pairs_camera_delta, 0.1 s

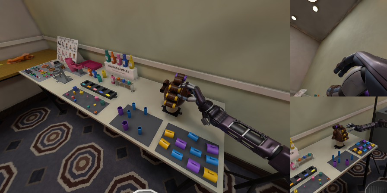R 171 -26 509, -83 -20 52, 2 -94 -34, 31, tips 13 17 105, 20 60 105, 5 61 105, -9 36 51, -18 35 46. Base. Head 0 42. Camera 1338, 0 -74 -67

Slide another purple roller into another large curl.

position x=-42 y=+4 z=-6 rotation rx=-4.5 ry=+6.0 rz=-7.3 grip=-1 thumb thumb_x=+0 thumb_y=+0 thumb_z=+0 index index_x=+0 index_y=+0 index_z=+0 middle middle_x=+0 middle_y=+0 middle_z=+0 ring ring_x=+0 ring_y=-2 ring_z=+4 little little_x=+1 little_y=-2 little_z=+3 | base forward=+0 left=+0 turn_left=+0.0
